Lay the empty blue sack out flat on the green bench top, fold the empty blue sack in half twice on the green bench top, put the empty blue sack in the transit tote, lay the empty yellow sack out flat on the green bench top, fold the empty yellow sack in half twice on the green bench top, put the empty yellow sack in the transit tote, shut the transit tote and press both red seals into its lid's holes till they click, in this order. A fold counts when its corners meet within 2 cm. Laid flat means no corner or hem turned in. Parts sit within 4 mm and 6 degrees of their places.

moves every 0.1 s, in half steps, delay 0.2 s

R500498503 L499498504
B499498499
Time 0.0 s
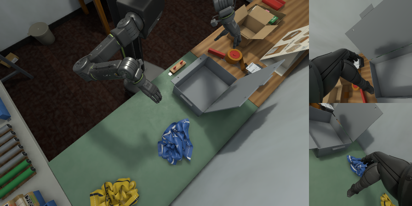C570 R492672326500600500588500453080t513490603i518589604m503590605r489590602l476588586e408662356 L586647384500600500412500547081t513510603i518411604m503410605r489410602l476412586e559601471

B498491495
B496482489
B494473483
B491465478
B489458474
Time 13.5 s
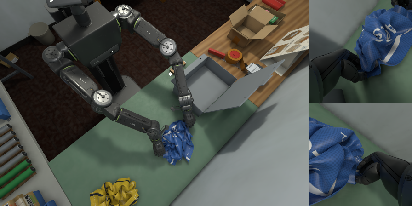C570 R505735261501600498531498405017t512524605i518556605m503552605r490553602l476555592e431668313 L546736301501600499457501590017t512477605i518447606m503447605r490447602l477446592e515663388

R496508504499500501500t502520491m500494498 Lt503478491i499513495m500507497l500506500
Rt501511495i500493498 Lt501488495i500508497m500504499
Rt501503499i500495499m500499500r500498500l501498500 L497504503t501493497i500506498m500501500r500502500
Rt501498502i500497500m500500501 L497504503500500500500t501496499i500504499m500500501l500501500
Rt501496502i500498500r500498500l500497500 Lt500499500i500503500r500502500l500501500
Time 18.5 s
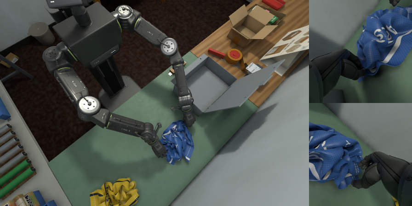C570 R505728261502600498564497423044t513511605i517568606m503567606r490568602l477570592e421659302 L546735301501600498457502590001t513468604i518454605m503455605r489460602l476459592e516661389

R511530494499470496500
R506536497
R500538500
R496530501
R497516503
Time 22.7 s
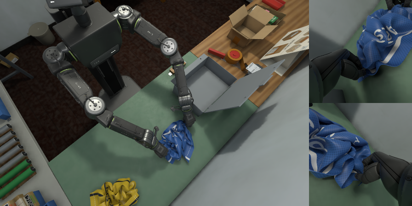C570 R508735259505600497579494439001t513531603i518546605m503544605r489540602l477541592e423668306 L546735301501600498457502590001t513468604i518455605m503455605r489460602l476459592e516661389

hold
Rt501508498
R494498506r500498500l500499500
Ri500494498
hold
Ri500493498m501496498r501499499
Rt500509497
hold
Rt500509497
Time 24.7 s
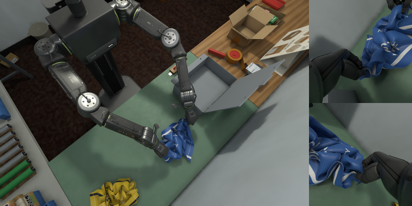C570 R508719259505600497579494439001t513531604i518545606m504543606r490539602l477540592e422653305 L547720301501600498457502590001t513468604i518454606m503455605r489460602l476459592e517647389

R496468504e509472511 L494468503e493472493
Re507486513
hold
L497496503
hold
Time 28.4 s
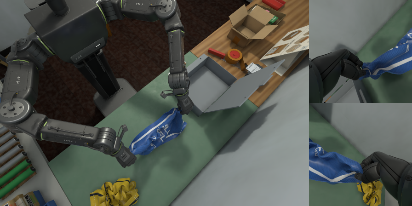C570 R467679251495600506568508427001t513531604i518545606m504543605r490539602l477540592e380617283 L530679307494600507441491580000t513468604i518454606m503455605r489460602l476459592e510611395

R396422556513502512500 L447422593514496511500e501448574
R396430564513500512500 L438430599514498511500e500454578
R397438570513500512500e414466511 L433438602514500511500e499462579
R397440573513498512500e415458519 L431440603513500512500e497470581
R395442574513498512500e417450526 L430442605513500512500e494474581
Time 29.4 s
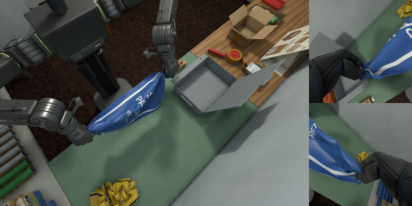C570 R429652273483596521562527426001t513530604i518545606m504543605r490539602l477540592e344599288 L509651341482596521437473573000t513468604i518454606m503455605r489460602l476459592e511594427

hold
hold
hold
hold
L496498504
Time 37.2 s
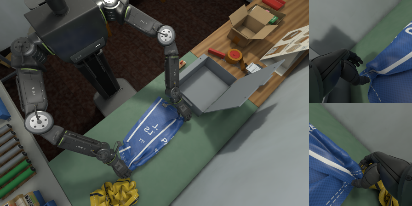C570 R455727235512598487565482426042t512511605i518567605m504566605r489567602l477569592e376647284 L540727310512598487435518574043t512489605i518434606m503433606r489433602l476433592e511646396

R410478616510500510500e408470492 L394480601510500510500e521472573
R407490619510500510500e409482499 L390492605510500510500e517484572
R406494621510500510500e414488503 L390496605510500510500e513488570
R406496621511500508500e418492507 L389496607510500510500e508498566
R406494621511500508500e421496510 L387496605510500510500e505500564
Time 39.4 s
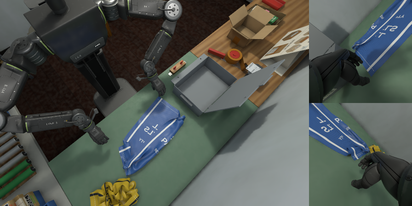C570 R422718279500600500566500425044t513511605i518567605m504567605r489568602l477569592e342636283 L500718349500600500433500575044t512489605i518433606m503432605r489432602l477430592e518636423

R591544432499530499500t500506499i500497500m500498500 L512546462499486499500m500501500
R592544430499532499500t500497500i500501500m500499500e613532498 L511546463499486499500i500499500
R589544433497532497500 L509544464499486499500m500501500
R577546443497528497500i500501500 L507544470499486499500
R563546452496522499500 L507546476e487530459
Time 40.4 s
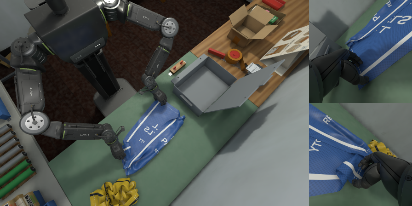C570 R447735259500600499541500409040t513513604i518566605m504566605r489566602l477568592e374648283 L503735338501600499423501564040t512487605i518435605m503434605r490434602l477432592e515647409

hold
hold
R499508501t500503500i500497500m500498500r500497500l500497500 L500506500t501498500i500503500m500503500r500503500l500503500
Rt500508500i500492500m500492500r500491500l500491500 Lt501492500i500508500m500508500r500509500l500509500
Rt500512500i500488500m500489500r500488500l500487500 Lt501488500i500512500m500512500r500512500l500512500
Ri500488500m500489500r500489500 L501508501i500511500m500511500r500511500l500511500
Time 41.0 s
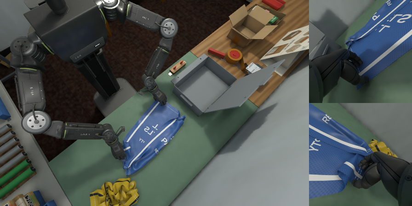C570 R447736259501600499540499408039t512513604i518565605m503565605r489566602l477567592e375649284 L503736338501600499423501564038t512486604i518435605m503435605r490434602l477432592e514648408

Rt501510500i500495500m500496500r500494500 Lt501490500i500505500m500505500r500506500l500505500
Rt501502500i500496500m500496500r500497500 Lt501498500i500503500m500503500r500503500l500503500
R500508500497500500500t501502500 L501508501499500499500t502489497i500507498m500503499r500506500l500506500
Rt501503500 Lt503477491i499514495m500507497r500506500l500507500
R499508501t501510497i499494498m500498499r500495500l500495500 Lt504472488i499516494m500508497
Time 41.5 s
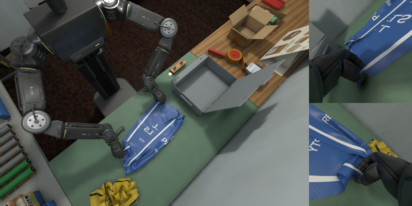C570 R447735259501600499540499408017t512524604i518554605m504554605r489553602l477554592e375649284 L503736338501600499423501564018t512477605i518446606m503447605r490447602l476445592e514648408

Rt503522492i499488495m500495498l500494500 L500506500500500497500t502480492i500511496
Rt504525490i499486495m500494498r500495500 Lt502488495m500502500r500502500l501501500
Rt502516494i500491497m500496499 Lt501491497i500507498r500502500l501502500
Rt502512495i500492497 Lt501495499i499506499m500500501r500503500
Rt501510497i500493498r500498500l500498500 Lt501499500i499504500l500502500
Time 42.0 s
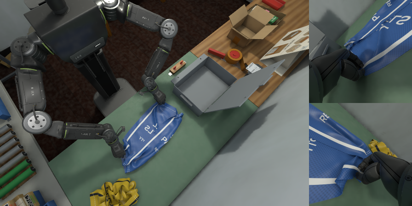C570 R447736259501600498540498408001t513534601i517547603m503549603r489548603l476549592e375650284 L503736338502600498423502564000t513464601i518453604m503454603r490454602l476452592e514649408

Rt501505498i500495499m500498500 Lt501501501i500503500m500500501r500502500l500502500
Rt500502500i500496500r500498499 Lt501502501r500502500l500502500
Rt500500501i500497500r500498499l501498500 L499506504t500502501i500502500l500502500
Rt500499501i500498500m500499501 Lt500503501i500501500
Rt500499501r500498500l500498500 Lm500499501
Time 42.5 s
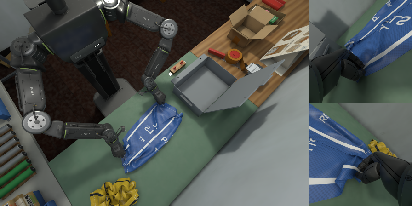C570 R447736259501600497540497408001t513534602i518547604m503549604r489546603l476547592e375649284 L503736338502600498423503564000t513466602i518454605m503454604r489457602l477455592e514649408

Rt500502499i500497499m500498500 L499504504t501499500i500502499m500500501
R497502503t500506498i500495498m500497499r500498500l500499500 L499500504t501495499i499504499m500501500
R497498503 L500496503t501494499
R497496503 L499494501r500501500l500501500
Lt501494498i500505498m500502499
Lr500502500l500502500
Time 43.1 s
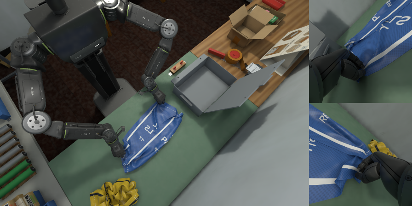C570 R447736259501600498540497408001t513533603i518546605m503547605r489543602l477544592e374649284 L503736338502600499423502564000t512467603i517455605m503454605r489458602l477456592e514648408

Lt501494498i500506498
hold
R499498501
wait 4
L500500500
hold
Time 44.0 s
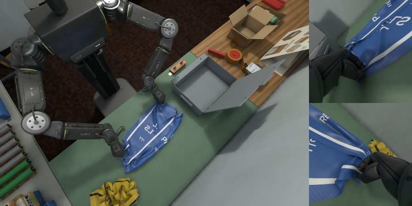C570 R447735259501600498540498408001t513533603i518546605m503547605r489542602l477544592e374649284 L503735338502600499423502564000t512466603i518455605m503455604r489460603l477458592e514648408

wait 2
R482462513499492499500 L507462510499504499500
R462424525499482499500e439448480 L516424518497508497500e518450539
R445390534497476497500e412428476 L523392525497512497500e522430560
R438380538497474497500e402424483 L523380528497514497500e521424568
R440378539497474497500e399428492 L523378528497514497500e515426570
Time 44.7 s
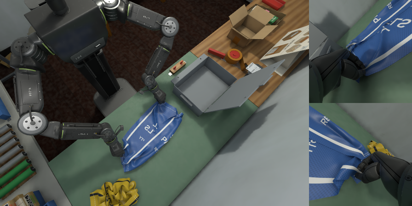C570 R445731260501600497543497410001t513533603i518546605m503547605r489542602l477544592e370646282 L504731338502600498424503565000t512466603i518455605m503455604r489460603l477458592e516646411

R441378538499472499500e400432500 L526378525497514497500e510430571
R450374529499472499500e403434506 L530376518497514497500e505432569
R459372519497472497500e413438513 L536372509497512497500e498434565
R480372500494478494500e435444512 L544372495494510494500e495442548
R501376484491486494500 L549376481493506493500e495446528
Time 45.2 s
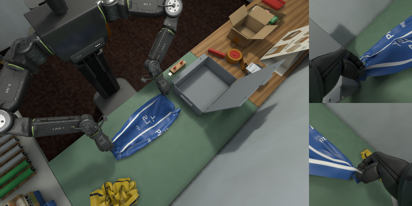C570 R434708267504600495558494419001t513533603i518546605m503547605r489542602l477544592e350632281 L510708343504600496431506572000t512466603i518455605m503455604r489460603l477458592e519631425

R526382464490494493500 L557382464491502492500
R543386450489498492500 L563388452490500490500
R553392440490500490500 L565392444490500490500
R557394435490500490500 L564394442488500489500
R560394435490500490500 L564394439488500489500e495460470
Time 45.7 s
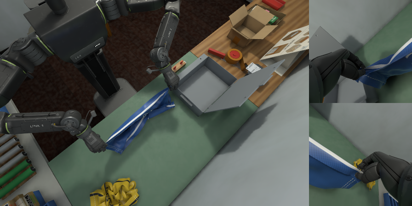C570 R435684263508599490566487426001t513533603i518546605m503547605r489542602l477544592e343622283 L520683339508599491434512574000t512466603i518455605m503455604r489460603l477458592e518620431

R561396434488500489500e547462498 L565398438487500490500e494462463
R565404430487500488500e555466498 L570404434486500489500e493464452
R571414424487500488500e564474497 L574414427486500489500
R575430417484500488500e572484497 L579430421486500486500
R580444411483500486500e582492499 L583446414484500485500
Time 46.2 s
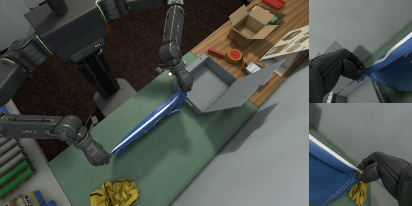C570 R447663249515598484564478427001t513533603i518546605m503547605r489542602l477544592e350615282 L533663326514598483436522573000t512466603i518455605m503455604r489460603l477458592e517613426

R585458407480500483500e589504500 L586458408483498483500
R587468404481500482500e600512502 L587468404481498482500
R587476404481500482500 L587474404481498482500
R583478408483502483500 L583478408481500482500
R558486434484502488500 L561484434
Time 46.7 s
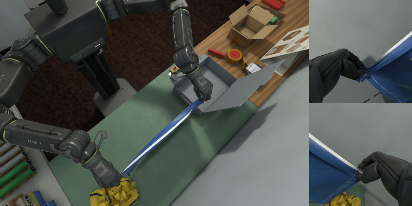C570 R461652233522594475563467429001t513533603i518546605m503547605r489542602l477544592e366613282 L548653310522594475438533571000t512466603i518455605m503455604r489460602l477458592e515611411

R532492464
R510496487
hold
R497498503499500499500
L499502501499500499500
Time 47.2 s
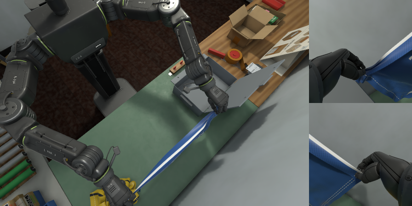C570 R475649218529589466559455433001t513533603i518546605m503547605r489542602l477544592e380616283 L562649295529590467441544567000t512466603i518455605m503455604r489460602l477458592e512614398

hold
hold
R497498503 L497498503
hold
hold
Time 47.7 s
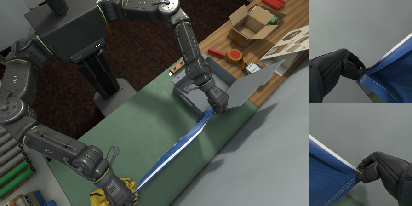C570 R475649218530589466559455433001t513533603i518546605m503547605r489542602l477544592e380616283 L562649294530589466441545567000t512466603i518455605m503455604r489460602l477458592e512615398

hold
hold
hold
hold
hold
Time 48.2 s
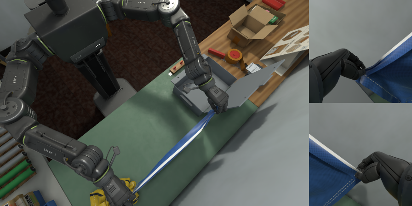C570 R475649218530589466559455433001t513533603i518546605m503547605r489542602l477544592e380616283 L562649295530589466441546567000t512466603i518455605m503455604r489460602l477458592e512615398

hold
hold
hold
hold
hold
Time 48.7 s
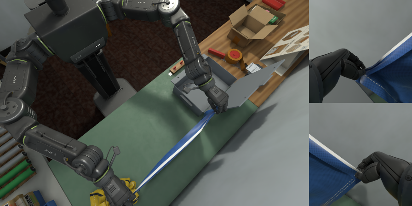C570 R475649218530589466559455433001t513533603i518546605m503547605r489542602l477544592e380616283 L562649295530589466441546567000t512466603i518455605m503455604r489460602l477458592e513615398

hold
hold
hold
hold
hold
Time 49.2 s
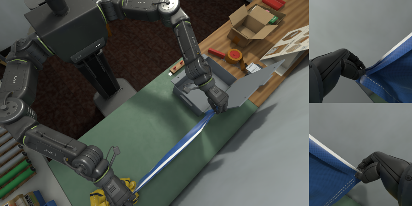C570 R475649218530589466559455433001t513533603i518546605m503547605r489542602l477544592e380616283 L562649295530589466441546567000t512466603i518455605m503455604r489460602l477458592e513615398

hold
hold
hold
hold
hold
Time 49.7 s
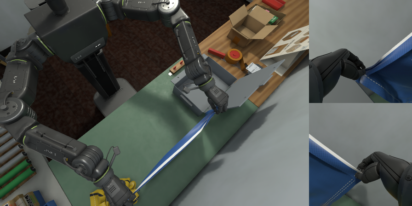C570 R475649218530589466559455433001t513533603i518546605m503547605r489542602l477544592e380616283 L562649295530589466441546567000t512466603i518455605m503455604r489460602l477458592e513615398

hold
hold
hold
hold
hold
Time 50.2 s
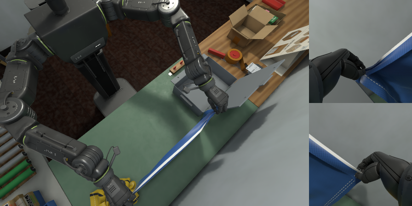C570 R475649218530589466559455433001t513533603i518546605m503547605r489542602l477544592e380616283 L562649295530589466441546567000t512466603i518455605m503455604r489460602l477458592e513615398

hold
hold
hold
hold
hold
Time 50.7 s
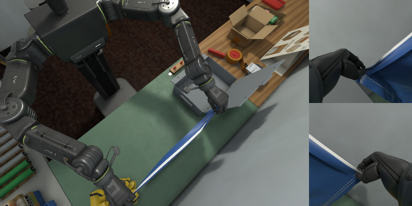C570 R475649218530589466559455433001t513533603i518546605m503547605r489542602l477544592e380616283 L562649295530589466441546567000t512466603i518455605m503455604r489460602l477458592e513615398

hold
hold
hold
hold
hold
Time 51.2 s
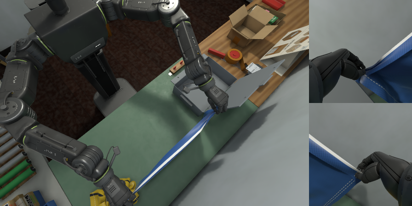C570 R475649218530589466559455433001t513533603i518546605m503547605r489542602l477544592e380616283 L562649295530589466441546567000t512466603i518455605m503455604r489460602l477458592e513615398

hold
hold
hold
hold
hold
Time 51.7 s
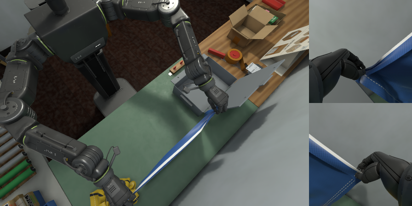C570 R475649218530589466559455433001t513533603i518546605m503547605r489542602l477544592e380616283 L562649295530589466441546567000t512466603i518455605m503455604r489460602l477458592e513615398

hold
hold
hold
hold
hold
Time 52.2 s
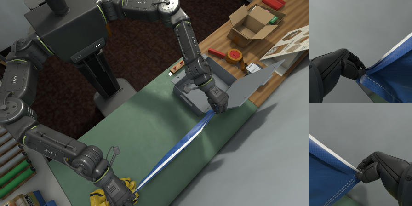C570 R475649218530589466559455433001t513533603i518546605m503547605r489542602l477544592e380616283 L562649295530589466441546567000t512466603i518455605m503455604r489460602l477458592e513615398

hold
hold
hold
R494534506 L494534506
R489568512 L489568512
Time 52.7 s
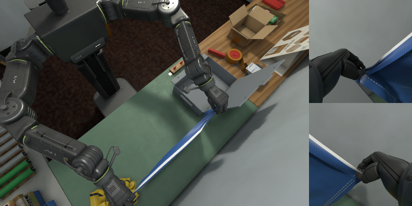C570 R475649218530589466559455433001t513533603i518546605m503547605r489542602l477544592e380616283 L562649295530589466441546567000t512466603i518455605m503455604r489460602l477458592e513615398

R467586535504500504500e467528488 L467586535504500504500e515530528
R445578560510500510500 L445580560510500510500e519516552
R425564583517500514500 L424566582516500515500e520500569
R414558595520500517500 L414558595519500518500
R413560596522500518500 L413560596520500519500
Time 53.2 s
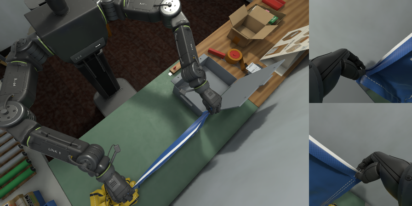C570 R471660221528590467560457432001t513533603i518546605m503547605r489542602l477544592e375620282 L558660298529590468440543568000t512466603i518455605m503455604r489460602l477458592e515618402

R415566593520498519500 L417566592520500519500
R421576588519498518500e438512498 L421574588520502517500e508514555
R424582585519498518500e445514500 L425582583519502515500e505514549
R425586583519500515500e455518501 L427586582519500515500
R427590582519500515500 L427590582517500517500
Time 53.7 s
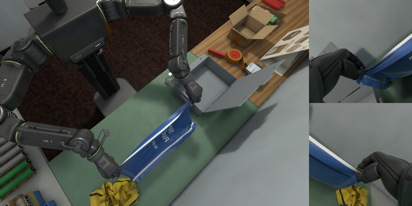C570 R455673240518596479563472428001t513533603i518546605m503547605r489542602l477544592e359621280 L542673317518596479436528572000t512466603i518455605m503455604r489460602l477458592e518620417

R428592581519500515500 L428592581517500517500
R428594578517500517500 L426594579517500517500
R428594578516500515500 L429594579516500515500
R429594579516500515500 L428594578516500515500
R429592579517500514500e473526505 L431594578517500514500
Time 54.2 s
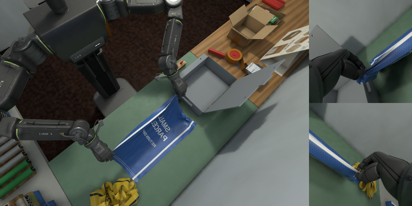C570 R441691256509599490565487426001t513533603i518546605m503547605r489542602l477544592e350626281 L528691333509599490434513574000t512466603i518455605m503455604r489460602l477458592e519624426

R431592578517500514500 L429594576519500515500e499532513
R429592576520500517500 L431594578519500518500e499526510
R431592575522500521500 L432592576522502521500e499524504
R435588570526500525500 L436588572526500525500
R446584562527500526500 L445584560529500525500e498534493
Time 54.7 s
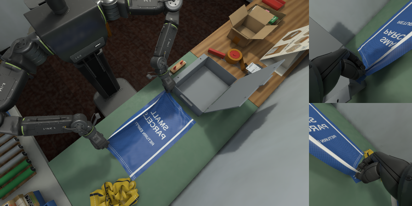C570 R427710272499600501566501425001t513533603i518546605m503547605r489542602l477544592e344632282 L514710348499600501434498575000t512466603i518455605m503455604r489460602l477458592e519631430

R463582542520500517500t501506498 L463582542519500515500e496548490
R485580519504500504500 L483580517504500504500
R507570493490500490500i499495499 L507570493490500490500
R522556477481498482500 L521556476481500485500
R522534477484500485500 L521534476483500486500
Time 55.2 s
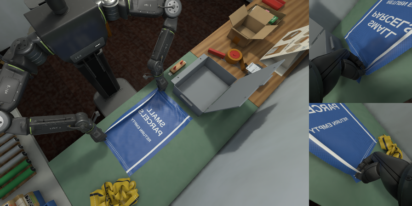C570 R417727282486598516564521426001t513533603i518546605m503547605r489542602l477544592e345638282 L504727359487598515435480573000t512466603i518455605m503455604r489460602l477458592e518638430

R514518486t501507498l500499500 L512518484
Rr500499500 L506506494494500494500
R501500499497500497500
Ri500494498m500497500
hold
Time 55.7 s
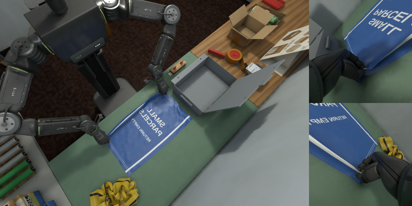C570 R421735279494600507566510425001t513533603i518546605m503547604r489542602l477543592e348644283 L508735355493600507434490575000t512466603i518455605m503455604r489460602l477458592e517645428

Rt501507498l500499500 L500498500
Rt501508498i499494498r500499500
hold
Rt501509497m500497499l500499500 L500498500
Ri499493498r500499500
Rl500499500
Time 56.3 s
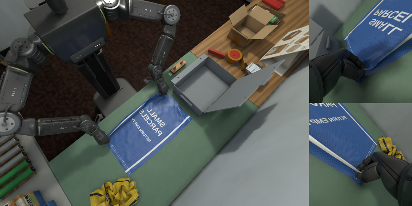C570 R421735279494600507566509425001t513533604i518546606m503546606r489540602l477542592e347644283 L508735355494600507434491575000t512466603i518455605m503455604r489460602l477458592e517645428

Rt501509497m501496498
Ri500493497r500499500
L500498503
Rt501510497
hold
Rt501509497i499493498m500497499r500501500 L499500501499500499500i499505498m500501500r500499500l500499500
R496502504496500496500t500499499i499502500m499505500r499508502l497508502 L496502504496500496500t501503501i500496501m500493502r499492501l497492502
R493504507491500492500t500483501i500515501m499517501r498524502l498522502 L494504509491500492500t500518502i500482501m500482502r499476502l498480502
R492508509487500488500t500474501i500525500m500520500r498532501l500530500 L493506510487500488500t500527501i500477500m500478501r500470500l501475501
